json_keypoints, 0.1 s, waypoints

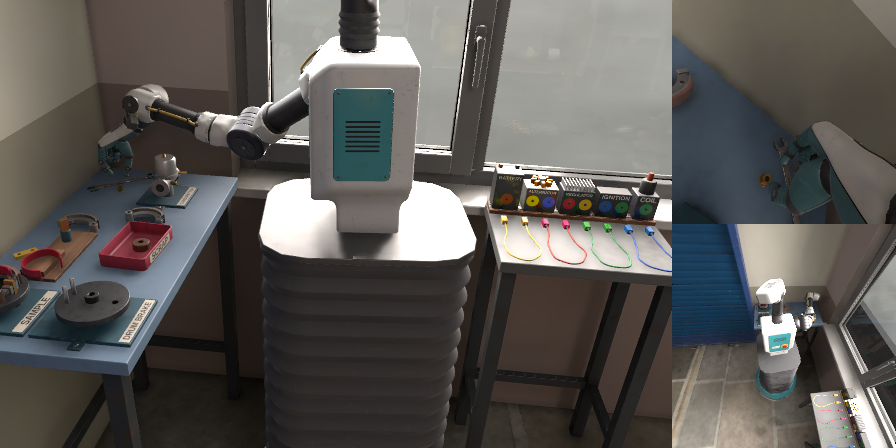R 600 -496 57, 0 0 -100, 100 -2 0, 13, tips 15 26 124, 16 65 125, 6 44 74, -10 40 66, -22 39 59. Base. Camera 52 1002 727, -2 -88 -47, -100 1 4
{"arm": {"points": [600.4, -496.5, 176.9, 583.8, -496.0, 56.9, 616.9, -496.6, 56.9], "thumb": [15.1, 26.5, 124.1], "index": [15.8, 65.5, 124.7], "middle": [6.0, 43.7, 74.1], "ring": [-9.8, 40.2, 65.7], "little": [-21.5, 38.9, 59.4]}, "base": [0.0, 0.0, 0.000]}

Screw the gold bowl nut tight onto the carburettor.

{"arm": {"points": [599.8, -496.8, 169.5, 590.0, -496.9, 49.5, 610.0, -497.3, 49.5], "thumb": [16.5, 37.8, 121.3], "index": [17.0, 54.1, 122.3], "middle": [6.1, 43.7, 70.2], "ring": [-10.0, 40.2, 62.4], "little": [-20.6, 39.4, 56.1]}, "base": [-0.3, 0.3, 0.000]}
